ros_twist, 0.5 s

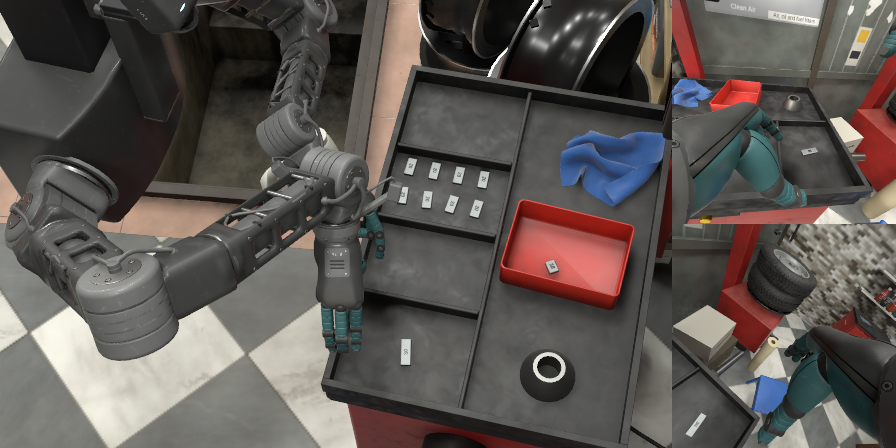R 454 -196 284, 0 0 -100, 26 -97 0, 96, tips 15 -12 123, 21 106 124, 4 106 125, -13 107 122. L 393 -38 140, 14 -62 -77, -98 -22 0, 53, tips 16 0 124, 14 -93 125, 6 -43 74, -10 -40 66. Base. Camera 751 -812 1755, -21 44 -87, 95 29 -9

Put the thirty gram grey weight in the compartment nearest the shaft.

right_twist: {linear: {x: 0.000, y: 0.000, z: 0.000}, angular: {x: 0.00, y: 0.00, z: 0.00}}
right_gripper: {position: 0.096}
right_thumb: {thumb_x: 0.000, thumb_y: 0.000, thumb_z: 0.000}
right_index: {index_x: 0.000, index_y: 0.000, index_z: 0.000}
right_middle: {middle_x: 0.000, middle_y: 0.000, middle_z: 0.000}
right_ring: {ring_x: 0.000, ring_y: 0.000, ring_z: 0.000}
left_twist: {linear: {x: -0.018, y: 0.016, z: 0.020}, angular: {x: 0.00, y: 0.00, z: 0.00}}
left_gripper: {position: 0.053}
left_thumb: {thumb_x: -0.002, thumb_y: 0.001, thumb_z: 0.000}
left_index: {index_x: 0.002, index_y: 0.000, index_z: 0.000}
left_middle: {middle_x: 0.000, middle_y: 0.000, middle_z: 0.000}
left_ring: {ring_x: 0.000, ring_y: 0.000, ring_z: 0.000}
cmd_vel: {linear: {x: 0.000, y: 0.000}, angular: {z: 0.000}}
